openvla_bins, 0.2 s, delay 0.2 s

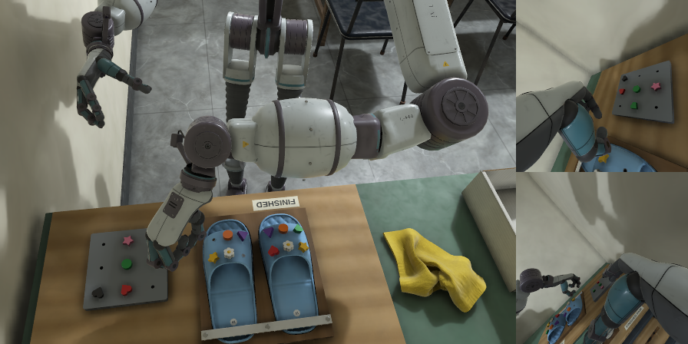R -330 -170 961, 74 66 -11, -61 59 -54, 119, tips 21 -14 152, 30 130 154, 6 130 155. L -148 166 797, 13 72 68, 63 -59 51, 11, tips 24 -36 133, 26 -80 136, 9 -55 93. Base. Camera 875, 4 -56 -83

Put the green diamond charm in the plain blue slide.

128 128 128 128 128 128 255 128 128 128 128 128 128 128 128 128 120 127 129 136 140 152 23 128 128 128 128 128 128 128 128 128 128 128 128
